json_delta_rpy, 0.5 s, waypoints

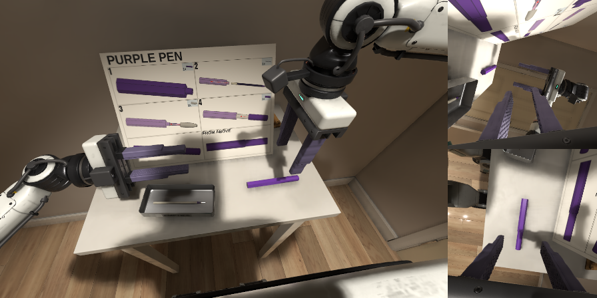R 370 -191 120, 0 0 -100, 100 1 0, 70. L 379 48 132, 0 -100 0, 41 0 91, 36. Base. Head -8 50. Camera 146 -11 433, 64 -9 -77, -14 -99 0

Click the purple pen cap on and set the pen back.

{"done": true}
